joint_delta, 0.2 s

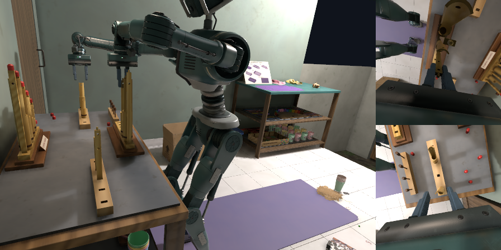R joints 82 53 -71 52 -82 97 -90, 550 -421 218, 0 34 -94, 100 1 0, 43. L joints 103 16 -92 100 -78 90 -5, 397 2 265, 0 0 -100, 100 1 0, 15. Torso joints 430. Base. Camera 563 1011 456, -40 -85 -33, -91 40 8

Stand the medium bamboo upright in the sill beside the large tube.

L495500496502495496501485 B500500500
